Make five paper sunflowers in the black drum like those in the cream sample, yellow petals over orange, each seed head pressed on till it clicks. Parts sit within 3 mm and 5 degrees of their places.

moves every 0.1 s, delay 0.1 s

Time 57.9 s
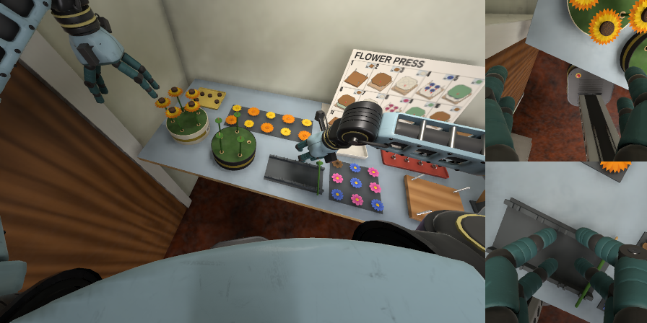C559 R557618325493595529599503515018t519483631i519517631m481517631r481483631e625557268 L427572343500600500599500515112t519566631i519434631m481434631r481566631e397549280

R527504480491525499500
R527504481491524498500
R526504481491523498500
R521503485493519499500
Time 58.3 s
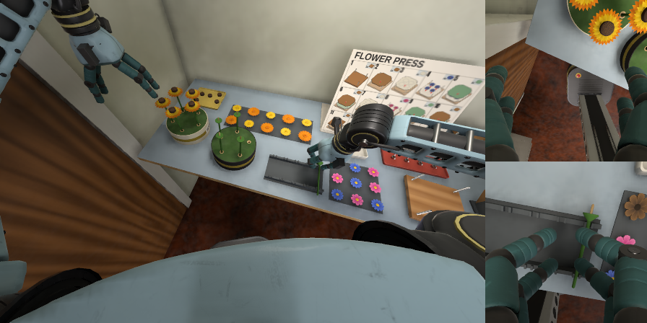C559 R566619319501598521599502488018t519483631i519517631m481517631r481483631e627554263 L427572343500600500599500515112t519566631i519434631m481434631r481566631e397549280

R515502489495514499500
R509501493
hold
hold
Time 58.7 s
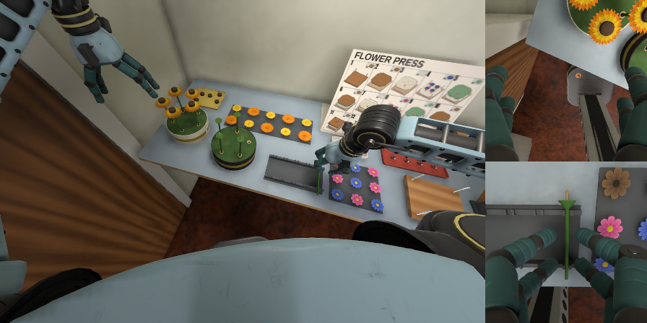C559 R571620315504599515596500473018t519483631i519517631m481517631r481483631e627552260 L427572343500600500599500515112t519566631i519434631m481434631r481566631e397549280

hold
hold
R499509499496501501500
R499518499492501502500
R499527500489501503500
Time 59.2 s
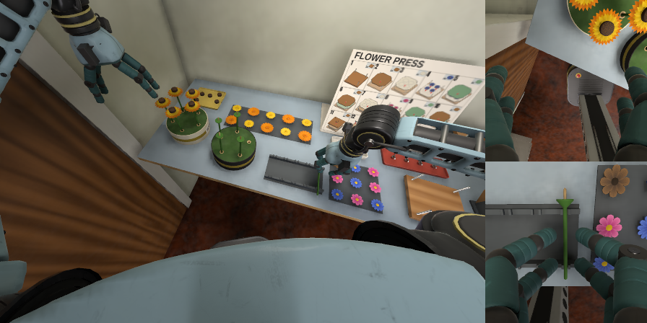C559 R571622315504599513596500472018t519483631i519517631m481517631r481483631e627552260 L427572343500600500599500515112t519566631i519434631m481434631r481566631e397549280

R499530500489500504500
R500529500492500503500
R500525499495500502500
R500518498
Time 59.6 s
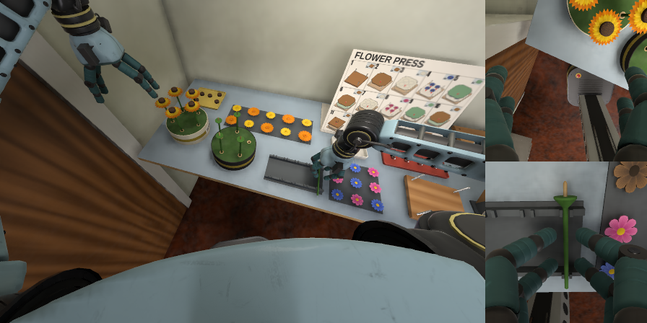C559 R571631315500600501596500472018t519483631i519517631m481517631r481483631e626556264 L427572343500600500599500515112t519566631i519434631m481434631r481566631e397549280

R500512498
R500507499
R500503499500500500500
hold
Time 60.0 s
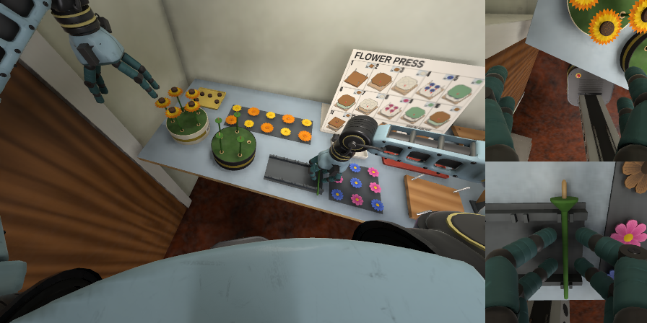C559 R571635315500600500596500472018t519483631i519517631m481517631r481483631e626558266 L427572343500600500599500515112t519566631i519434631m481434631r481566631e397549280

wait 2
Rt500505501i500497501m500497501r500503501
hold
Rt500506501
Rt500506499i500496500m500496500r500504500
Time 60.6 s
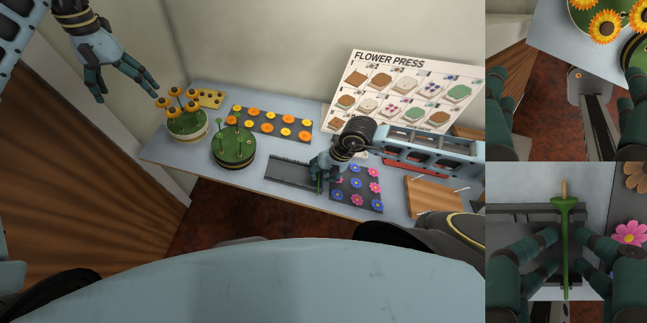C559 R571635315500600500596500472013t519486632i519515632m481515632r481484632e626558266 L427572343500600500599500515112t519566631i519434631m481434631r481566631e397549280

Rt500504499i500496500m500495499r500505500
Ri500495499m500495499r500505499
Rt500503499i500496499m500496499r500505499
Rt500504499r500503499
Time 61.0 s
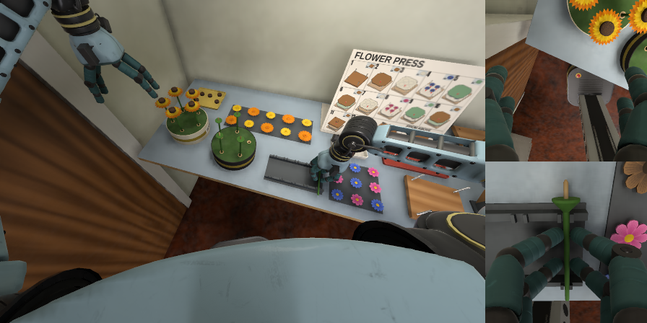C559 R571635315500600500596500472005t519491631i519511632m481511632r481489632e626558266 L427572343500600500599500515112t519566631i519434631m481434631r481566631e397549280

Rt500505499i500496500m500495499
Rt500506498r500504499
Rr500505499
Rt500506497i500494498m500494498
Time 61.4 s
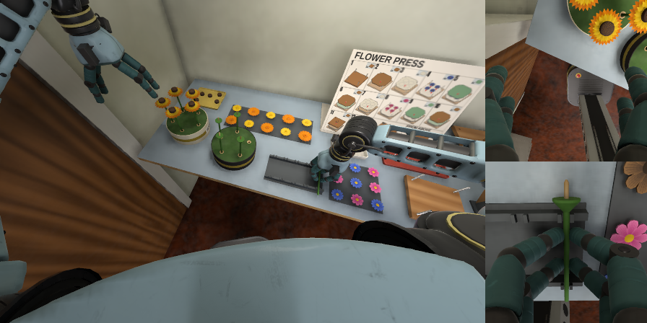C559 R571635315500600500596500472002t519492632i519510632m481510632r481490631e626558266 L427572343500600500599500515112t519566631i519434631m481434631r481566631e397549280

Ri500493497m500493497r500506498
hold
R500499499
R500496499
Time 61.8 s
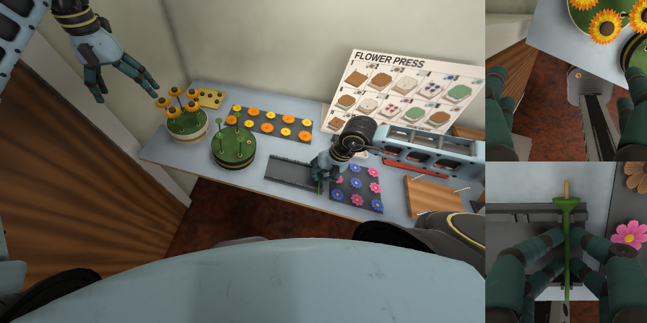C559 R571635315500600500596500472001t519492631i519510632m481509632r481492632e626558266 L427572343500600500599500515112t519566631i519434631m481434631r481566631e397549280

R499492500
R497485502501499500500
R493479505502497500500
R483474512505493500500
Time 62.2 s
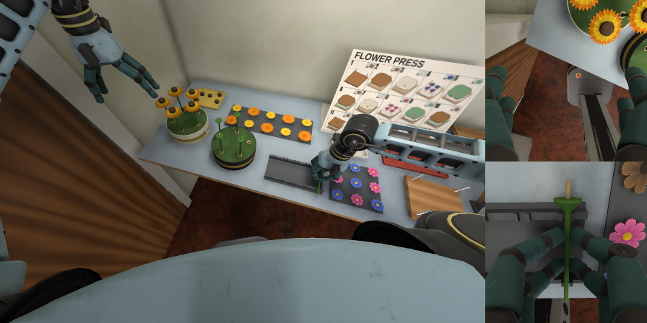C559 R571633315500600500596500472001t519492631i519510632m481509632r481491632e626558266 L427572343500600500599500515112t519566631i519434631m481434631r481566631e397549280

R473471520509488500500
R465470528512484499500
R459469533514481499500
R456469535515480500500
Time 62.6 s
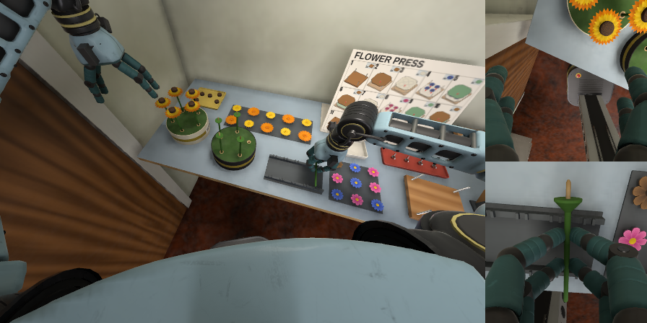C559 R564625321500600508598502482001t519492631i519510632m481509632r481491632e624559270 L427572343500600500599500515112t519566631i519434631m481434631r481566631e397549280

R455469536515479500500
R455469536516479500500
R455470536516479500500e477507535
R457472532516480502500
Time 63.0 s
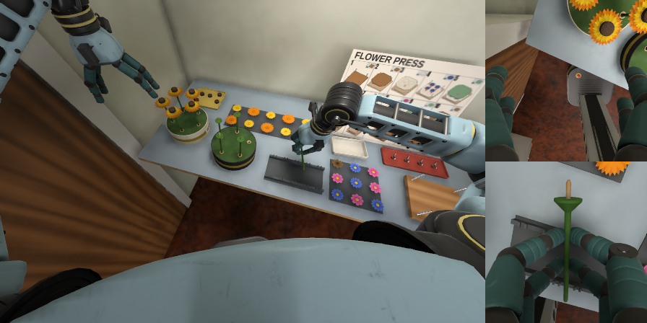C559 R550615333497597523600502505001t519492631i519510632m481509632r481491632e618564282 L427572343500600500599500515112t519566631i519434631m481434631r481566631e397549280

R461476527516481504500
R469483518517482507500
R476489510517483510500
R481495503517484513500
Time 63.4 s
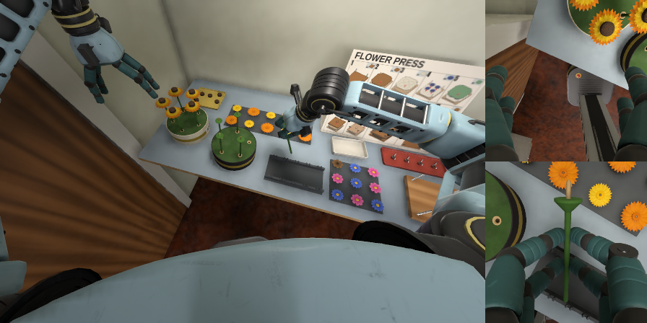C559 R537607342487592537596502527001t519492631i519510632m481509632r481491632e613565289 L427572343500600500599500515112t519566631i519434631m481434631r481566631e397549280

R484497500516485514500
R486499498516485515500
R486499498516485515500
R486500498516485515500
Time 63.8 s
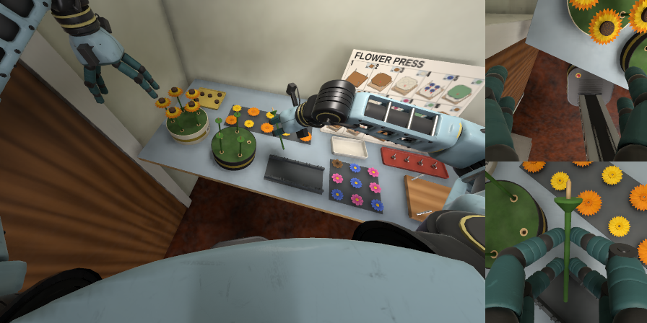C559 R531606344468581549590509544001t519492631i519510632m481509632r481491632e617565284 L427572343500600500599500515112t519566631i519434631m481434631r481566631e397549280

R486500498516485515500
R486501498515485516500
R486500498515484516500
R486500498515484516500
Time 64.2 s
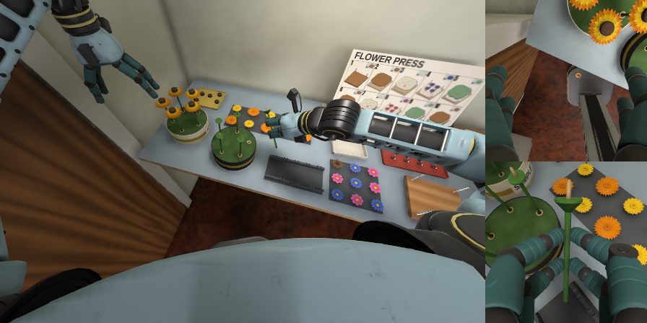C559 R525605344448565555579514559001t519493631i519510632m481509632r481491632e621564277 L427572343500600500599500515112t519566631i519434631m481434631r481566631e397549280

R486500498516485515500
R486501498516485515500
R486501498516485515500
R486501499516485515500
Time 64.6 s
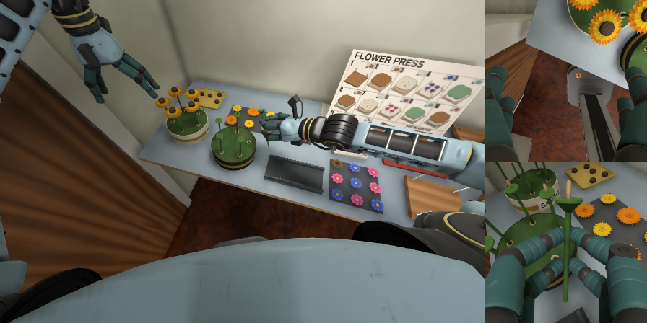C559 R520605344429546554565515574001t519493631i519510632m481509631r481491632e622565274 L427572343500600500599500515112t519566631i519434631m481434631r481566631e397549280

R485501499516485515500
R485500500516486515500
R485500500516486515500
R485500499515486514500
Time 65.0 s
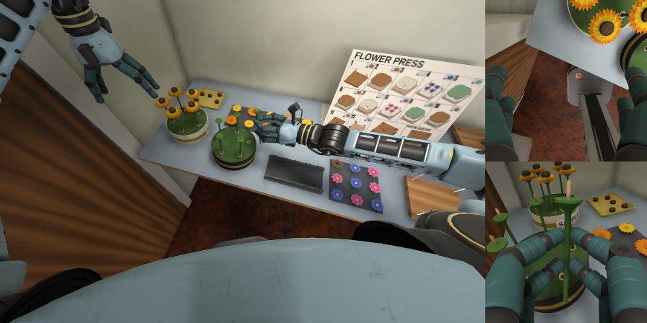C559 R515605344415524547550510586001t519493631i519510632m481509631r481492632e621566276 L427572343500600500599500515112t519566631i519434631m481434631r481566631e397549280

R486500498514486513500
R488500498511488511500
R491500498508491508500
R495500499505495505500
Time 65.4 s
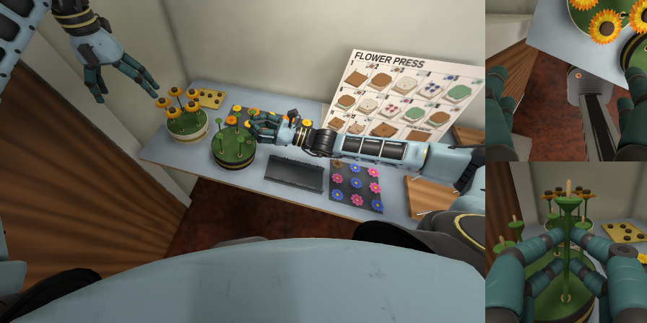C559 R510604344407504535536502593001t519493631i519510632m481509631r481492632e617570282 L427572343500600500599500515112t519566631i519434631m481434631r481566631e397549280

hold
R499500499
hold
hold
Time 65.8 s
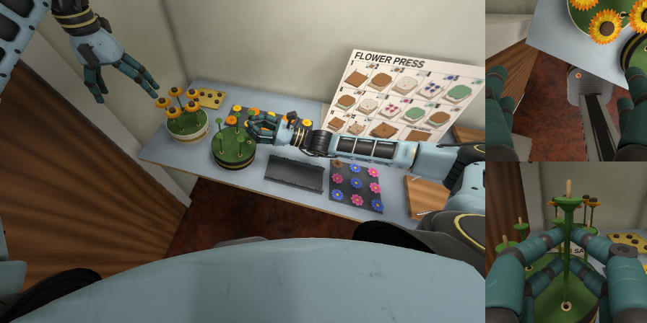C559 R509604344405499531531500595001t519493631i519510632m481509632r481492632e615571284 L427572343500600500599500515112t519566631i519434631m481434631r481566631e397549280

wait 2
R500501498501500500500
R500503498503500500500
R500505498
R500506498
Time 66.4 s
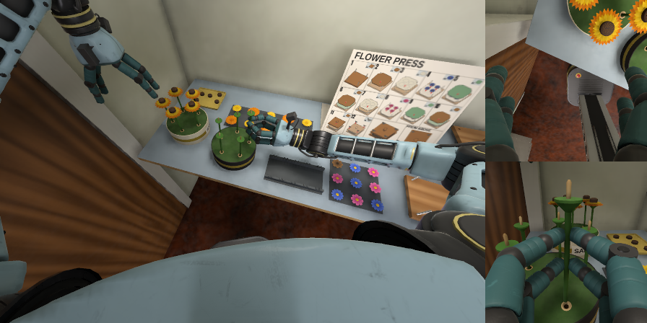C559 R509605344405498531531498595001t519493631i519510632m481509631r481492632e615572284 L427572343500600500599500515112t519566631i519434631m481434631r481566631e397549280

R500507499501500499500
R500509499
R500513499
R500517499
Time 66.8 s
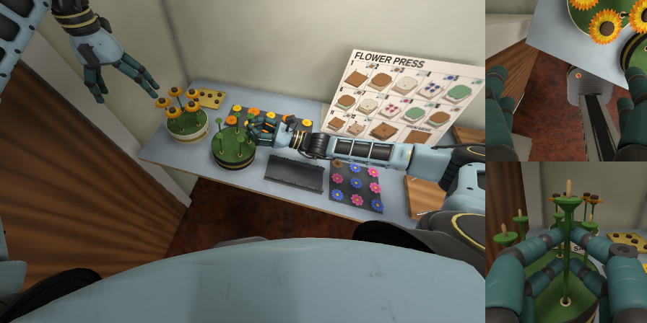C559 R509608344405498531531497595001t519493631i519510632m481509631r481492632e615573284 L427572343500600500599500515112t519566631i519434631m481434631r481566631e397549280

R500520499
R500522499
R500520499
R500516499
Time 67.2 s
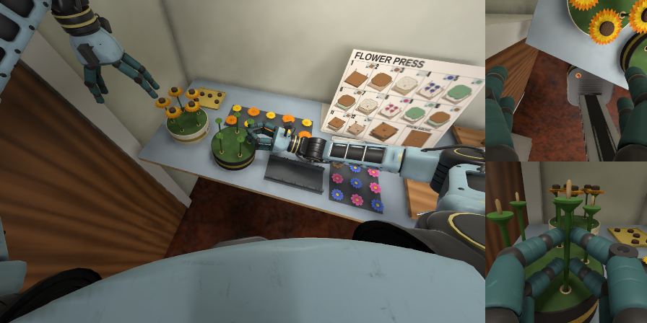C559 R509614344405498531531497595001t519493631i519510632m481509632r481491632e613575285 L427572343500600500599500515112t519566631i519434631m481434631r481566631e397549280

R500510499
hold
hold
hold
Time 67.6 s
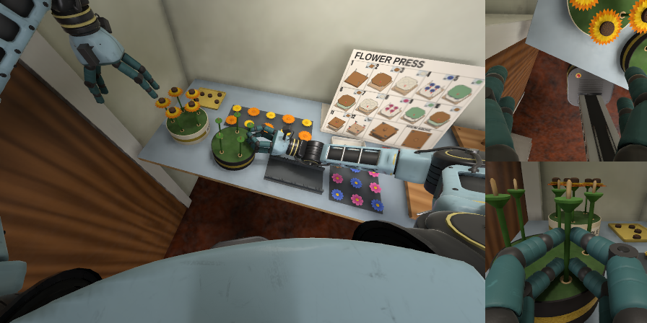C559 R509617344405498531531497595001t519493631i519510632m481509632r481491632e612577285 L427572343500600500599500515112t519566631i519434631m481434631r481566631e397549280

hold
Rt500495499i500503499m500503499r500497499
Rt500496499
Rt500496499
Rt500494500i500504500m500503500r500497500
Rt500492501i500505500m500505500r500496500
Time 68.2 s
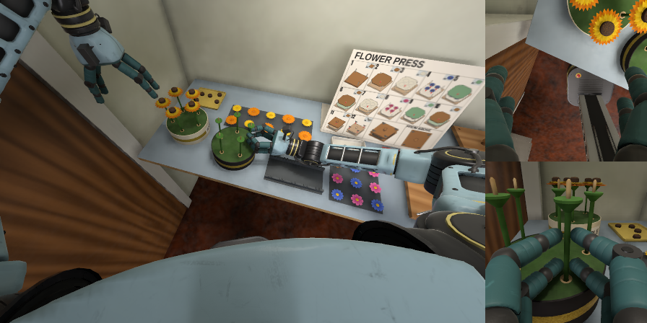C559 R509618344405499531531497595007t519489630i519512631m481511631r481489631e612577285 L427572343500600500599500515112t519566631i519434631m481434631r481566631e397549280

Rr500496500
Rt500497501i500504500m500505500r500496500
Ri500502500r500496500
hold
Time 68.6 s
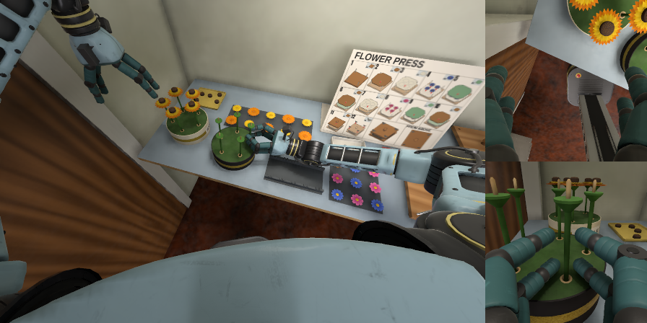C559 R509618344405499531531497595019t519482631i519517631m481516631r481485631e612577285 L427572343500600500599500515112t519566631i519434631m481434631r481566631e397549280

hold
R504499498t500488500i500512500m500512500r500487500
R508499497t500477500i500523500m500523500r500476500
R515498497500501500500r500478500
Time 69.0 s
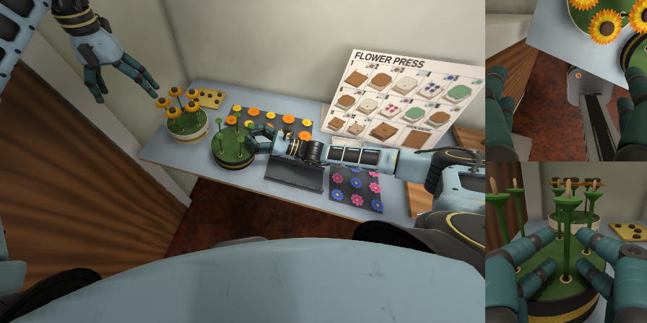C559 R509618344405499531531497595023t519480631i519519631m481519631r481481631e612577285 L427572343500600500599500515112t519566631i519434631m481434631r481566631e397549280

R521497499499503499500
R524497510497507496500
R524497523495511494500
R522497537494516491500
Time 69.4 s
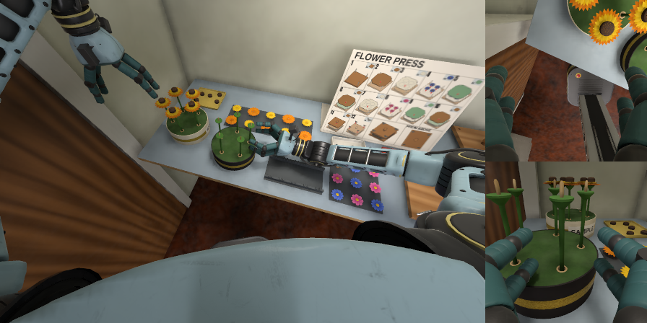C559 R515617344406500534534498594064t519459631i519540631m481540631r481460631e615575282 L427572343500600500599500515112t519566631i519434631m481434631r481566631e397549280

R519498544492519489500
R516498548492520488500
R510499548491519487500
R495501544489517485500
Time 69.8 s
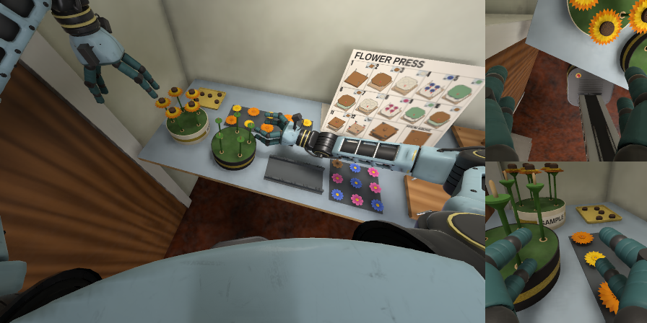C559 R521617357414513550550500586066t519459631i519541631m481541631r481459631e616573282 L427572343500600500599500515112t519566631i519434631m481434631r481566631e397549280

R478503539487514483500
R462506534485511482500
R451507530484508482500e456515540
R445508529483507481500
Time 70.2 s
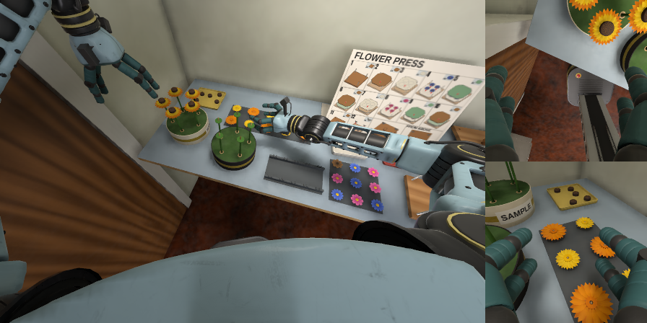C559 R517619371427534560564501577066t519459631i519541631m481541631r481459631e610577288 L427572343500600500599500515112t519566631i519434631m481434631r481566631e397549280

R443508528483507481500
R443508527483506481500
R445507524484506482500
R455505518487505485500
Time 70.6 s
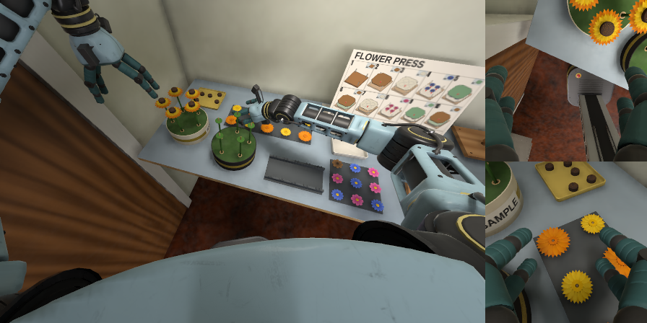C559 R500623381440558556569502572066t519459631i519541631m481541631r481459631e592578302 L427572343500600500599500515112t519566631i519434631m481434631r481566631e397549280

R466503512491504489500
R480501506495502493500
hold
hold
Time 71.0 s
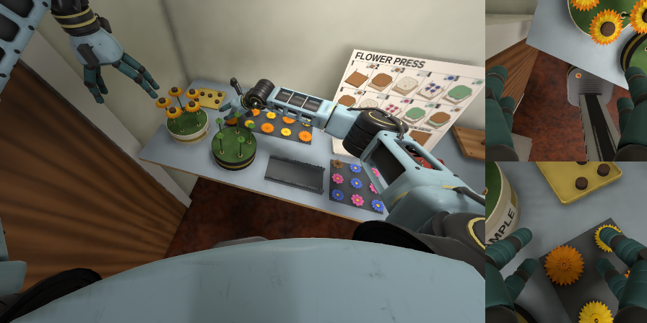C559 R492621384452572551573501568066t519459631i519541631m481541631r481459631e577572307 L430568342500600500599500514112t519566631i519434631m481434631r481566631e399544279

hold
hold
R500505499
R500512499
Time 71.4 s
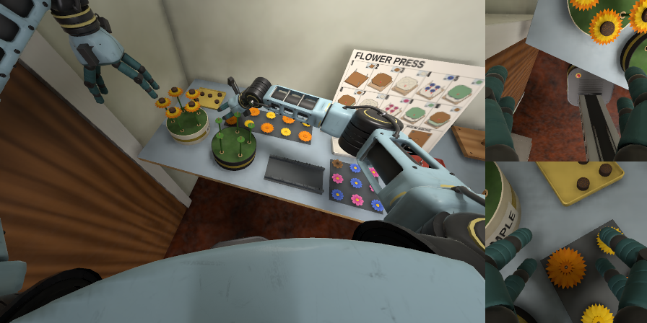C559 R488625386452573550572500569066t519459631i519541631m481541631r481459631e573576310 L427572343500600500599500515112t519566631i519434631m481434631r481566631e397549279

R500518499
R501520498
R501518498
R501515498
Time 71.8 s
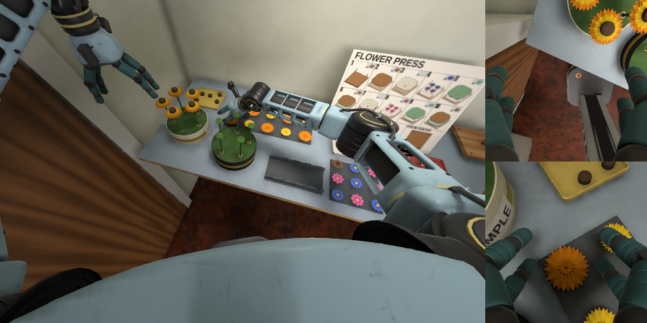C559 R488629386452573550572500569066t519459631i519541631m481541631r481459631e572578310 L427572343500600500599500515112t519566631i519434631m481434631r481566631e397549280

R500511498
R500508499
hold
hold
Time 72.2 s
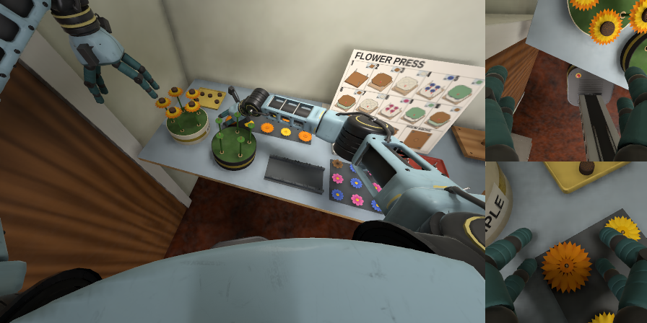C559 R488634386452573550572500569066t519459631i519541631m481541631r481459631e571579309 L427572343500600500599500515112t519566631i519434631m481434631r481566631e397549280

hold
hold
Rm500492500r500508500
Rm500491500r500509500
Rr500509500
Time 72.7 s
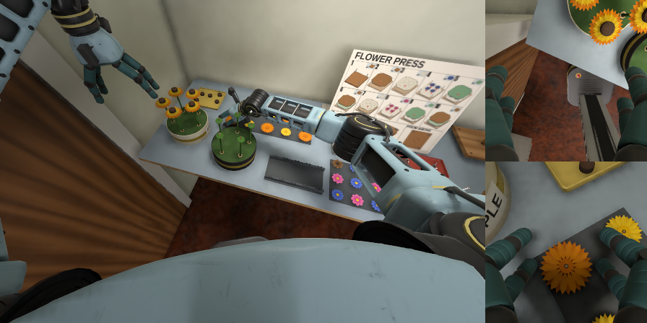C559 R488634386453572550572500569066t519459631i519541631m481540631r481460631e571580309 L427572343500600500599500515112t519566631i519434631m481434631r481566631e397549280

Rm500492500r500508500
Rm500492500r500508500
Rr500508500
Rr500508499
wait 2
R501496498
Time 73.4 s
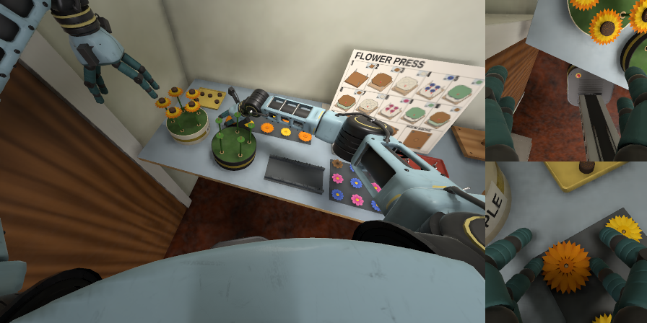C559 R488634386453572550572500569066t519459631i519541631m481534632r481467632e571580309 L427572343500600500599500515112t519566631i519434631m481434631r481566631e397549280

R501491498
R500482498
R499473499
R496460497
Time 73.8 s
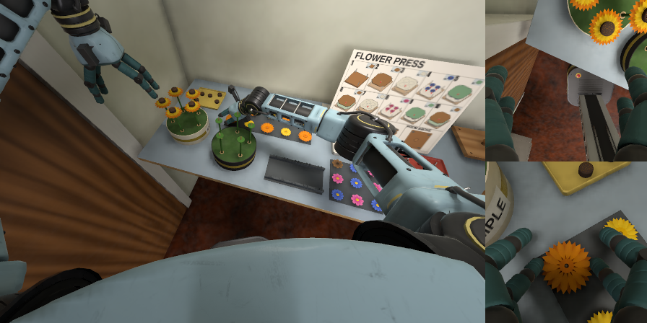C559 R488631386453572550573500569066t519459631i519541631m481534632r481467632e572579309 L427572343500600500599500515112t519566631i519434631m481434631r481566631e397549279

R493448496500499500500
R490437495500498500500
R488431493
R487430489500498500500
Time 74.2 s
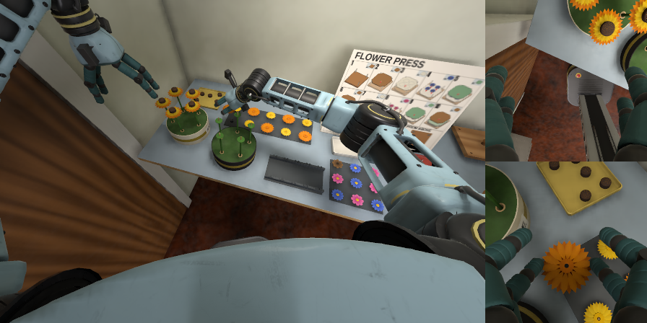C559 R485615385452572550572500570066t519459631i519541631m481534632r481467632e573573311 L427572343500600500599500515112t519566631i519434631m481434631r481566631e397549279

R487434483
R487449468500501500500
R488465453500504500500
R488481438499507500500
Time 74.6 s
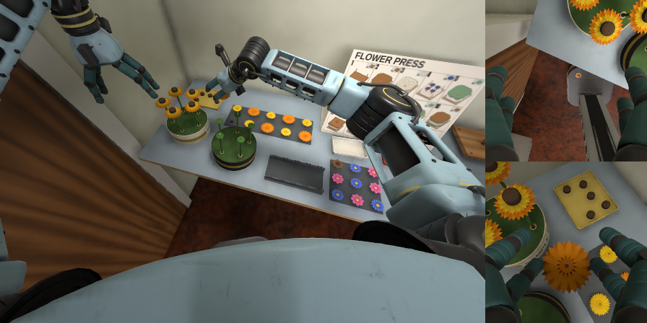C559 R484592377453572550573500569066t519459631i519541631m481534632r481467631e575561310 L430568342500600500599500514112t519566631i519434631m481434631r481566631e399544279

R489491430499508500500
R489496426499509500500
R490498427500509500500
R492499439500507500500
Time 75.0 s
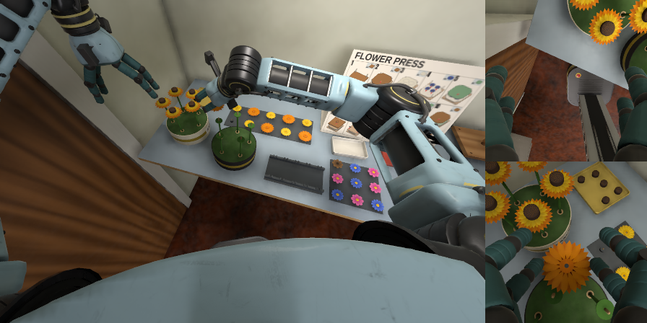C559 R477592358456572553577500563066t519459631i519541631m481534632r481467631e576563313 L427572343500600500599500515112t519566631i519434631m481434631r481566631e397549280

R494500454500506500500
R496500472
hold
hold
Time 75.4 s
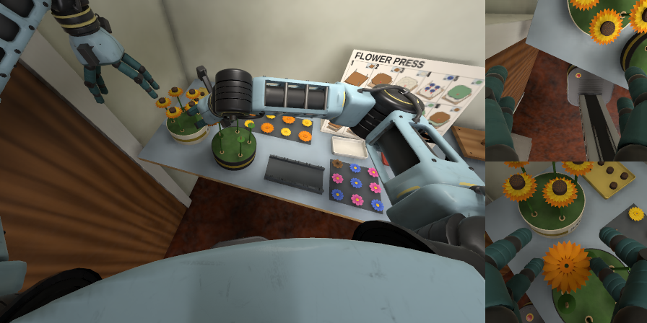C559 R476592344460572557581500558066t519459631i519541631m481534632r481467631e574564313 L427572343500600500599500515112t519566631i519434631m481434631r481566631e397549280

hold
R501500498
hold
R502500497
R507500491499500500500
R513500485
